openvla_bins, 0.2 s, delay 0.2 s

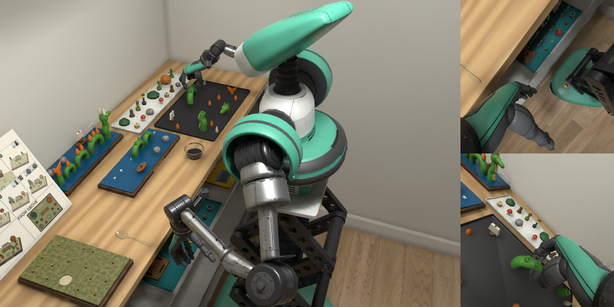R -163 -275 1879, -6 78 63, -98 -16 11, 17, tips 15 31 124, 24 63 125, 6 63 125, -10 42 57, -22 41 51. L -88 312 1321, 53 81 25, 61 -16 -78, 96, tips 15 12 123, 21 -106 124, 4 -106 125, -13 -107 122, -28 -104 102. Base. Camera 1035, 1 -79 -62

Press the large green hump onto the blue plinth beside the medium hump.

112 141 92 127 130 130 8 128 128 128 128 128 128 128 128 128 128 128 128 128 128 128 128 128 128 128 128 128 255 128 128 128 128 128 128 128 128 128 128 128 128 128 128 128 128 128 128
